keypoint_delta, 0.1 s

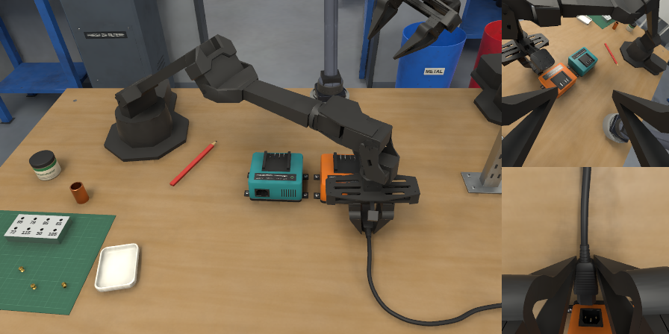R 172 595 483, 5 100 -1, -99 5 10, 20. L 226 353 716, -64 73 -23, -53 -21 82, 66. Camera 617, -5 67 74, 100 7 0

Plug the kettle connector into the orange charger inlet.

R500500501489501501509500499 L500500500500500500500500500
